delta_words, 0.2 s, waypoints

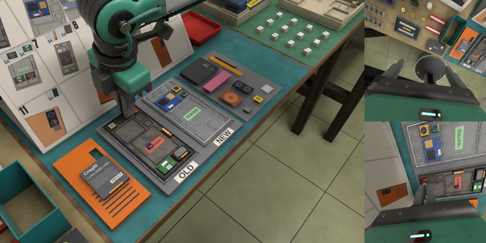R -107 428 393, -3 100 3, 72 4 -69, 8. L -195 233 47, 0 100 0, 49 0 87, 110. Camera 467, 1 77 64, 100 -1 0

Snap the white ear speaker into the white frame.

R right 52 up 3 away 57 tipaway 0 close 1 L right 0 tipaway 0
